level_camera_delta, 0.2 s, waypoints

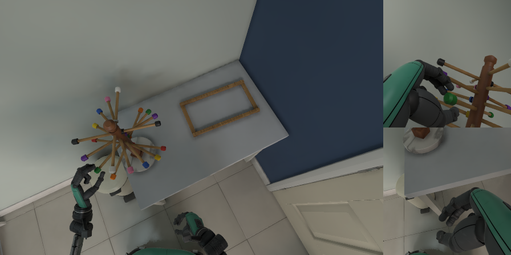R -68 993 -69, -64 72 -27, -1 34 94, 14, tips 15 32 125, 24 61 126, 6 61 125, -10 40 66, -21 39 59. L -356 827 129, 60 -1 80, 58 70 -42, 28, tips 15 -25 124, 24 -68 125, 6 -69 126, -9 -39 65, -21 -39 59. Base. Camera 1079, -1 94 34, 100 1 0

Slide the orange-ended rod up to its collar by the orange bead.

Rt500500500i500500500m500500500r500500500l499500500 L481502465506493514502t500502500i500500500m500500500r500500500l500500500 B500500500
